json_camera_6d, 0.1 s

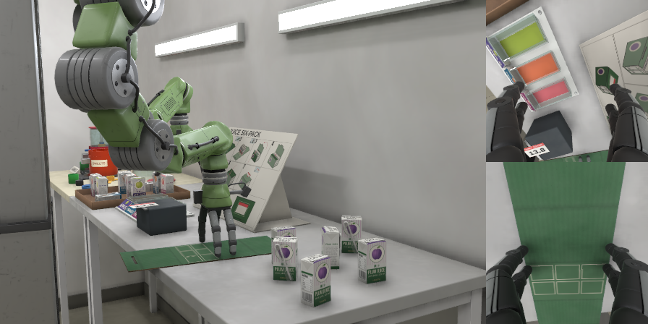R -64 198 1345, 3 99 12, 34 11 -94, 120, tips 18 -68 147, 18 68 147, -18 68 147, -18 -68 147. L -200 28 1768, 2 99 12, 100 -3 6, 126, tips 18 74 147, 18 -74 147, -18 -74 147, -18 74 147. Base. Camera 387, -2 -99 -13
{"right": {"position": [-0.064, 0.198, 1.345], "rotation": [0.941, -0.066, 0.331, 0.337, 0.107, -0.935], "gripper": 0.120, "thumb": [0.018, -0.068, 0.147], "index": [0.018, 0.068, 0.147], "middle": [-0.018, 0.068, 0.147], "ring": [-0.018, -0.068, 0.147]}, "left": {"position": [-0.200, 0.028, 1.768], "rotation": [-0.059, -0.123, 0.991, 0.998, -0.027, 0.056], "gripper": 0.126, "thumb": [0.018, 0.074, 0.147], "index": [0.018, -0.074, 0.147], "middle": [-0.018, -0.074, 0.147], "ring": [-0.018, 0.074, 0.147]}, "base": [0.000, 0.000, 0.000]}

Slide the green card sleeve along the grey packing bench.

{"right": {"position": [-0.064, 0.205, 1.346], "rotation": [0.941, -0.069, 0.332, 0.338, 0.109, -0.935], "gripper": 0.120, "thumb": [0.018, -0.068, 0.147], "index": [0.018, 0.068, 0.147], "middle": [-0.018, 0.068, 0.147], "ring": [-0.018, -0.068, 0.147]}, "left": {"position": [-0.200, 0.028, 1.768], "rotation": [-0.059, -0.123, 0.991, 0.998, -0.027, 0.056], "gripper": 0.126, "thumb": [0.018, 0.074, 0.147], "index": [0.018, -0.074, 0.147], "middle": [-0.018, -0.074, 0.147], "ring": [-0.018, 0.074, 0.147]}, "base": [0.000, 0.000, 0.000]}
